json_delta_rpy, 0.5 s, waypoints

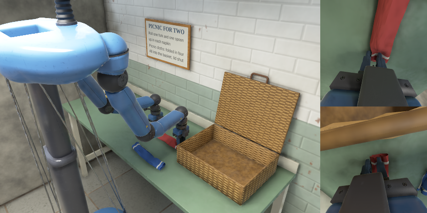R 543 -123 846, 0 0 -100, -100 0 0, 21. L 543 111 845, -1 0 -100, -100 0 1, 20. Base. Camera -353 -995 1772, 57 67 -47, 75 -66 -3

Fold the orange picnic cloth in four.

{"right": {"position": {"x": 0.9, "y": 1.2, "z": 7.5}, "rotation": {"roll": -0.1, "pitch": 0.0, "yaw": 0.0}, "grip": 0.26}, "left": {"position": {"x": 0.2, "y": 0.6, "z": 7.7}, "rotation": {"roll": 0.1, "pitch": 0.0, "yaw": 0.0}, "grip": 0.26}, "base": {"forward": 0.0, "left": -0.1, "turn_left": 0.0}}
